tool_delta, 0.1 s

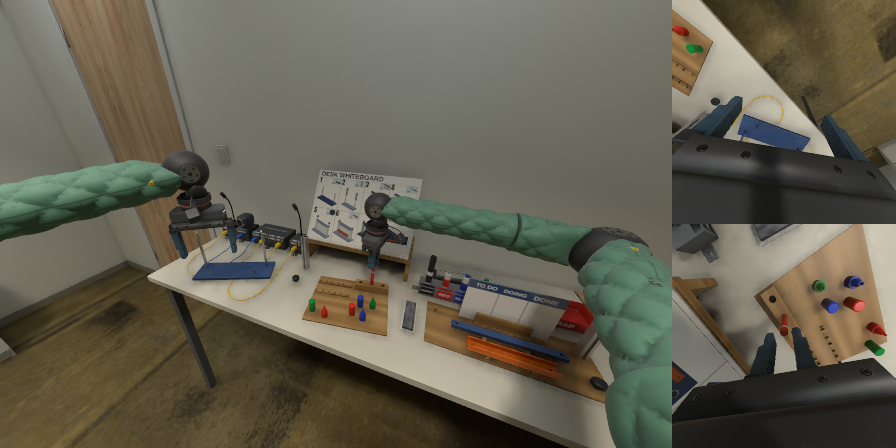R 130 458 635, 0 100 0, -53 0 -85, 24. L -332 320 500, 0 100 0, -97 0 -23, 110. Base. Camera 582, 0 44 90, 100 0 0

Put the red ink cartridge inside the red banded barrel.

R500500509 L500500500500500500500 B500500500
